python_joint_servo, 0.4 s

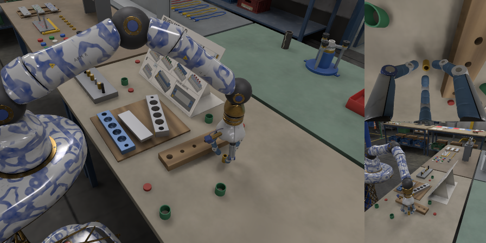R joints 16 65 -32 70 36 54 -102, 547 -318 39, 1 0 -100, 67 74 0, 34, tips 0 -25 147, 22 12 147, -22 13 147. Torso joints 577. Base. Camera -30 -622 707, 57 50 -64, 68 -73 3
arm.servo_j([0.276, 1.127, -0.555, 1.227, 0.627, 0.948, -1.773])
arm.gripper.move(0.034)
arm.move_thumb(0.000, -0.025, 0.147)
arm.move_index(0.022, 0.012, 0.147)
arm.move_middle(-0.022, 0.013, 0.147)
torso.move(0.577)
base.move(0.000, 0.000, 0.000)

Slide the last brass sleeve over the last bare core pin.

arm.servo_j([0.284, 1.149, -0.543, 1.221, 0.632, 0.927, -1.774])
